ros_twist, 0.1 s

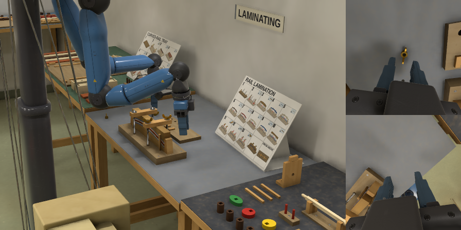R 336 -426 195, 8 -6 -100, -60 -80 0, 44. L 522 207 60, 0 0 -100, -35 -94 0, 32. Base. Camera -539 -1961 935, 44 82 -36, 88 -47 1

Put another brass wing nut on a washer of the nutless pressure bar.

right_twist: {linear: {x: 0.000, y: -0.011, z: 0.001}, angular: {x: 0.00, y: 0.00, z: 0.00}}
right_gripper: {position: 0.044}
left_twist: {linear: {x: 0.001, y: -0.006, z: -0.004}, angular: {x: 0.00, y: 0.00, z: 0.00}}
left_gripper: {position: 0.032}
cmd_vel: {linear: {x: 0.000, y: 0.000}, angular: {z: 0.00}}
